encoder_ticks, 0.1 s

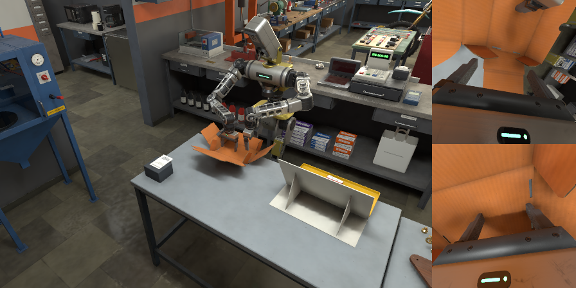R joints 51 14 -69 83 51 -94 57, 436 -34 815, 1 0 -100, 6 -100 0, 90. L joints 92 33 -103 83 105 -84 -34, 462 149 944, -21 -5 -98, -97 -12 22, 108. Torso joints 444. Base. Camera 1669 894 1883, -63 -53 -56, -63 78 -3
2623,2208,1267,2996,2626,983,2698,90,3094,2418,881,2997,3238,1087,1662,108,444,0,0,2048

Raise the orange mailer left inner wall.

2615,2208,1262,2984,2623,998,2691,90,3065,2379,872,2943,3207,1097,1611,108,443,0,0,2048
